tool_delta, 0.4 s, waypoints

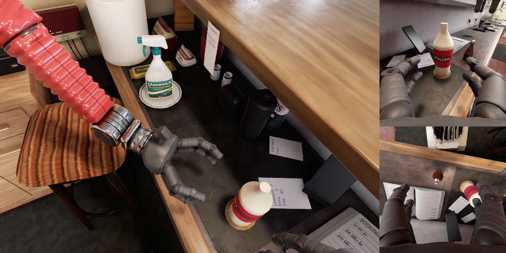R 178 349 -20, 0 100 0, -61 0 79, 126, tips 18 -74 147, 18 74 147, -18 74 147, -18 -74 147. L 56 451 190, 89 24 -39, -40 0 -92, 89, tips 19 53 147, 18 -52 147, -18 -52 147, -18 52 147. Camera 584, 4 81 59, 100 -4 0

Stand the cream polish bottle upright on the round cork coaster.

done
